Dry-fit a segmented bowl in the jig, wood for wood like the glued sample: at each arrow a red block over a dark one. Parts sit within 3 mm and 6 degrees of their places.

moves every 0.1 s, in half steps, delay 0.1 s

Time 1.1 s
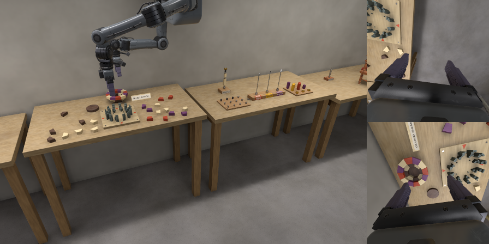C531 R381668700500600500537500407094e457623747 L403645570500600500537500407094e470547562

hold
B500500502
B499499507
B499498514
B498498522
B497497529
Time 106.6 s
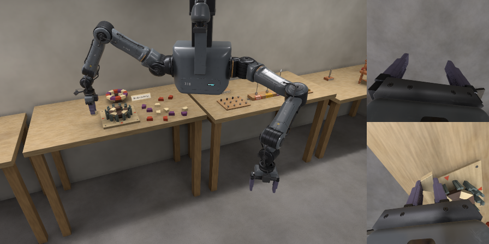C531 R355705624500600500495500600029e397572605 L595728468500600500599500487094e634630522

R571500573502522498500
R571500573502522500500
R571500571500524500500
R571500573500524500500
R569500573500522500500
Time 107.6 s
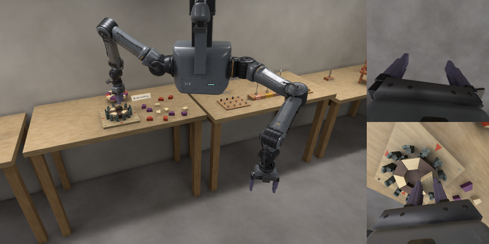C531 R389706658500600500536500593029e398572618 L595729468500600500599500486094e634630522

R506512508502506500500
R500508502
R498504500500502500500
hold
hold
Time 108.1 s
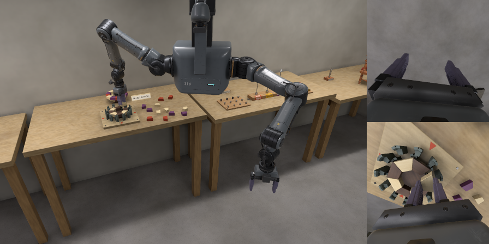C531 R390708660500600500540500591029e396574620 L595729468500600500599500487094e634630522

hold
R500516500
R500530500
R500526496
R498514494
R496514496
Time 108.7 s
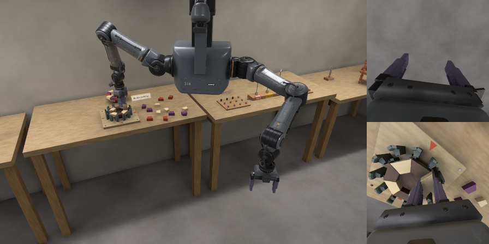C531 R390713659500600500540500592029e394578622 L595729468500600500599500486094e634630522

R498520498
R500520500
R500516500
hold
hold
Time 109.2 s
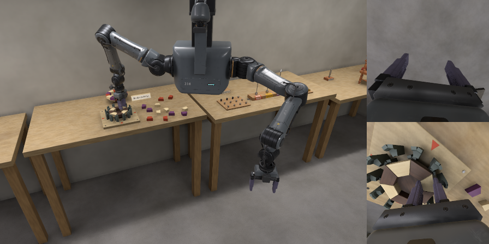C531 R390717659500600500540500592029e392581623 L595729468500600500599500486094e634630522

hold
R500502498500500500510
R500502498500500500503
hold
hold
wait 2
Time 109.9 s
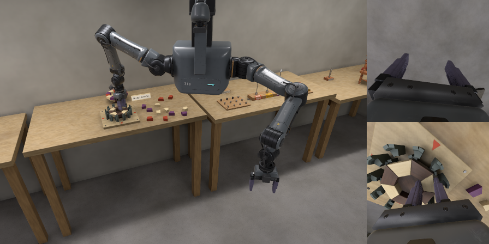C531 R390718659500600500540500592032e392581623 L595729468500600500599500486094e634630522

hold
hold
R500496500 L500496500
R500484500e498486496 L500482500e500484500
R500466500e498470496 L500466500e500466500
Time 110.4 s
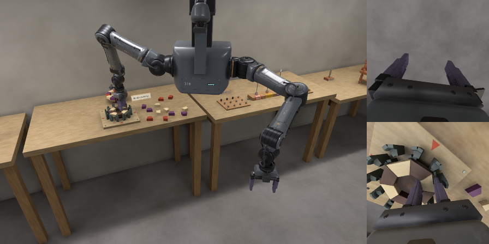C531 R390716659500600500540500592032e392580622 L595727468500600500599500486094e634629522

R500454500e500456498 L500454498e502456500
R500450500e502452498 L500452500e502456500
R500454502e502454498 L500454502e500456500
R500464500e498464502 L500464500e500462500
R500480500e494480504 L500482500e498474500
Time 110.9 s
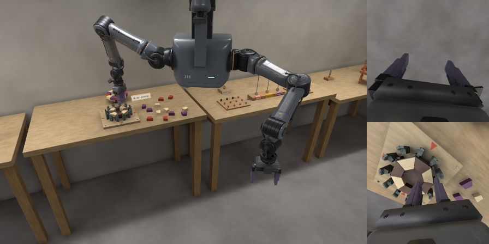C531 R390703659500600500540500592032e393568622 L595714468500600500599500486094e634617522

L500496500
hold
hold
hold
R500498500500500500540 L500498500
R500488500500500500540 L500492500
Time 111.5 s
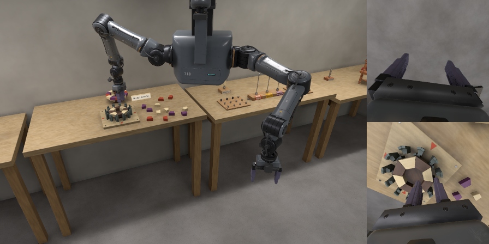C531 R390703659500600500540500592032e392567622 L595714468500600500599500486094e634616522

R500474500500500500540 L500484500500502500460
R500454500500502500540 L500474500500510500460
R500436500500502500540 L500466500500520500460
R500422502500504500540 L500458500500528500500e504460500
R500418502500506500528 L500454500500534500460e504456498
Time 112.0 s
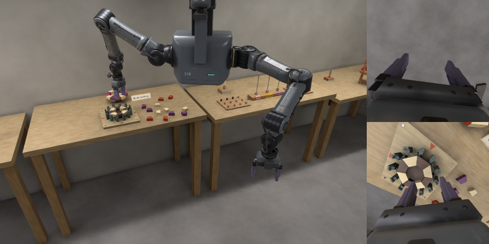C531 R390691659500600500541500591073e399556618 L595707468500600500597500476082e635610523

R500424498e537452468 L500456500500538500472e502462500
R500438500498504500500e520474457 L500466502500536500500e500462500
R500454502500504500500e508492460 L500476500500528500500e498470500
R500470500500504500500e503496470 L500484500500520500500
R500482498e499502482 L500488500500512500500
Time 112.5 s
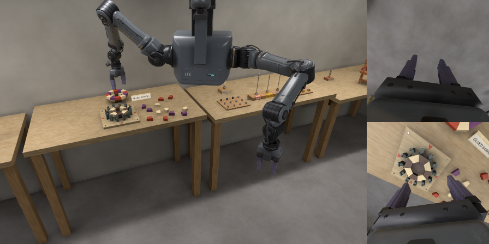C531 R390673659499600500545500589094e405548608 L595698468500600500585500447047e636601523

R500492500e495506486
R500496502e496506492 L500498500
hold
R500500500
hold
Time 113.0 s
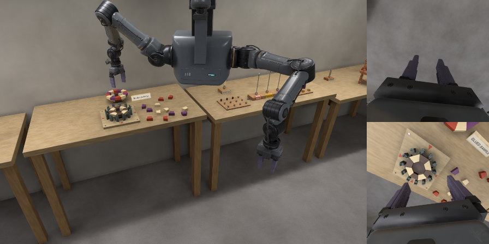C531 R390672659500600500546500589094e404549606 L595696468500600500583500444047e636601523

hold
B500500498
B499500494
B499500489
B499500484
B499501479
B498501475
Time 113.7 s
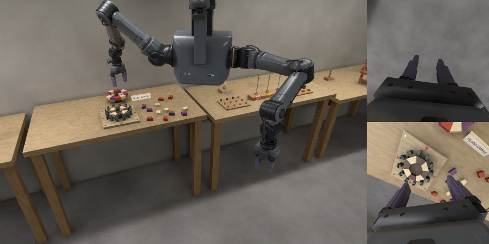C531 R392672665500600500550500587094e404549612 L589696466500600500581500441047e632601518

B497501471
B497501467
B498501463
B497501459
B497501455
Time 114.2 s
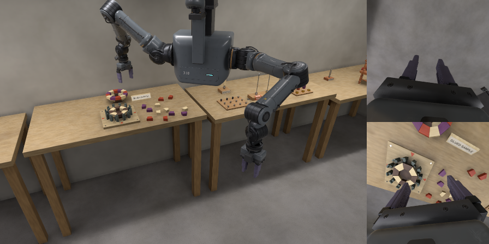C531 R400672683500600500560500580094e406549630 L571696461500600500573500431047e619601507

B497501451
B496501447
B496501443
B496501440
B495502437
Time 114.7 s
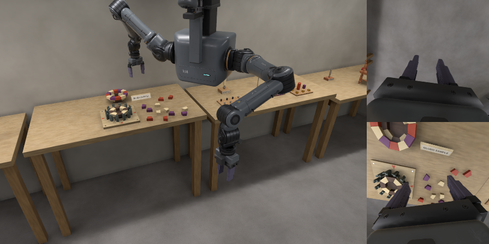C531 R416672707500600500574500568094e411549652 L544696458500600500559500419047e601601495

B495502434
B495502431
B495502429
B495502427
B494502424
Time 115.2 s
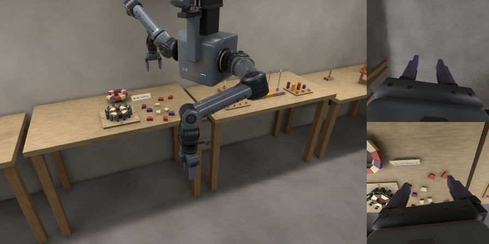C531 R450672738500600500590500544094e432549689 L501696462500600500534500406047e563601481

B494502422
B494502421
B494502420
B494502418
B495502417
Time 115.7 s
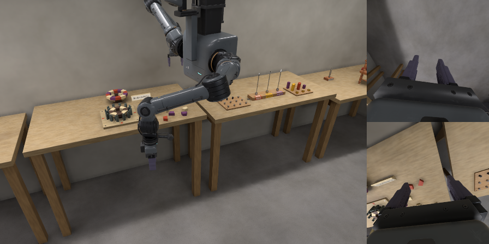C531 R494672759500600500599500514094e463549719 L458696481500600500503500400047e523601480

B494502416
B494503415
B494503415
B494502416
B494502416
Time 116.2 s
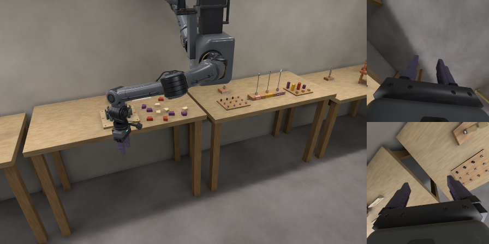C531 R545672765500600500598500482094e503549737 L422696514500600500471500404047e482601492

B494502416
B494502416
B494502418
B494502419
B494502420
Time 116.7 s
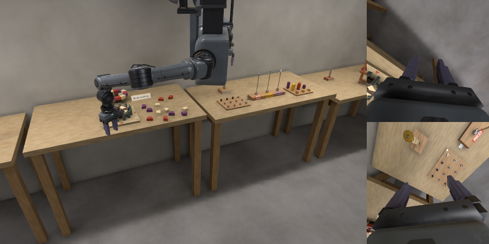C531 R596672755500600500587500451094e546549742 L398696556500600500442500419047e448601516

B494503422
B495503425
B495502427
B495501428
B495501430
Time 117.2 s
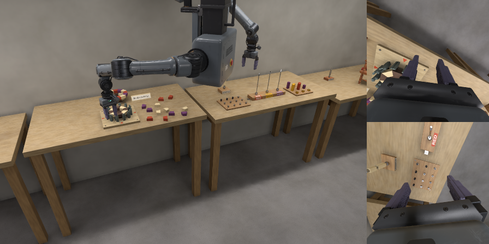C531 R633672734500600500571500430094e577549736 L389696595500600500422500437047e429601540

B495502434
B495502437
B496502440
B496501443
B496501447
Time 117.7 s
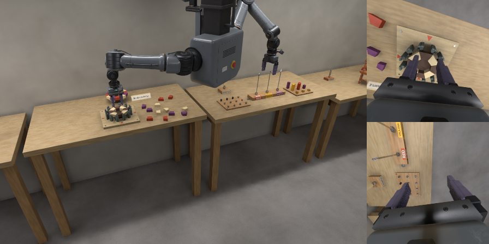C531 R664672704500600500549500413094e614549719 L392697637500600500408500461047e414601575

B496501451
B497501454
B497501458
B497501462
B497501466
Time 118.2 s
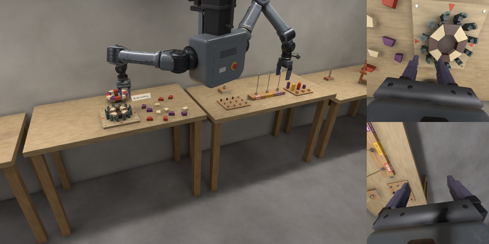C531 R679672680500600500532500405094e632549705 L400696663500600500402500478047e411601597

B498501470
B498501475
B499501480
B499500484
B499500488
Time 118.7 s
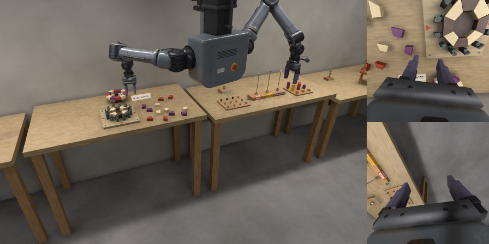C531 R686672666500600500523500403094e640549697 L406697676500600500401500488047e410601608

B499500493
hold
hold
hold
hold
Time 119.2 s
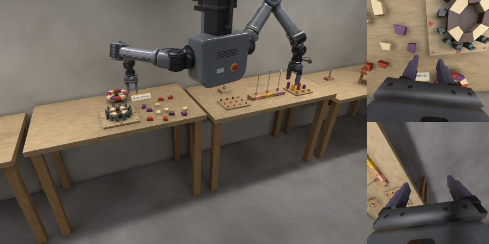C531 R687672662500600500521500402094e642549694 L407696679500600500400500490047e410601611

hold
L510500504
L524500509
L539504514
L551512516500502500500
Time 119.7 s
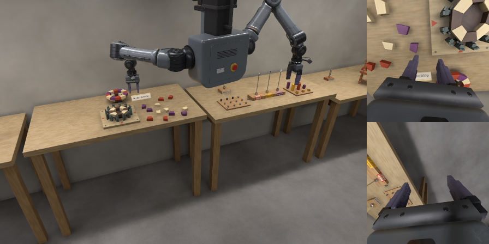C531 R687672662500600500521500402094e642549694 L412697681500600500400500490047e411602612

L553532518500504500500
L549554518500504500500
L534568511500504500500
L520572507500506500500e511530525
L510566502
